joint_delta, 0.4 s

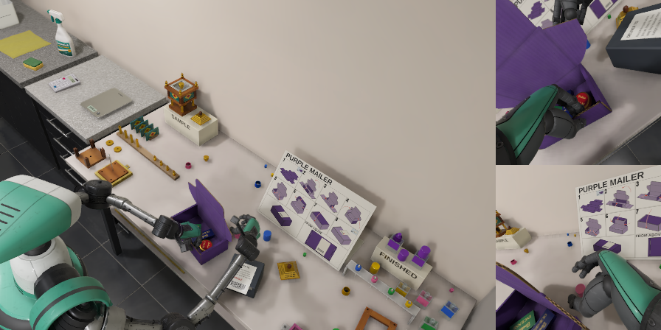R joints 56 29 -32 70 79 -57 22, 665 -114 983, -6 76 -64, 100 8 0, 41, tips 13 19 123, 27 77 128, 5 74 126, -10 40 62, -22 40 56. L joints 66 15 -72 99 27 -92 74, 501 -54 902, -1 -1 -100, -100 -3 1, 0, tips 16 -40 124, 25 -52 125, 7 -52 125, -10 -43 56, -22 -42 51. Torso joints 261. Base. Camera 48 -853 2267, 46 53 -71, 79 -62 5

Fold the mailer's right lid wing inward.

R472522522489526500449507t501496501i498501498m501505500r500500503l501500502 L497500497498499502501500t507465481i495515493m497516491r500500500l500500500 B500500500
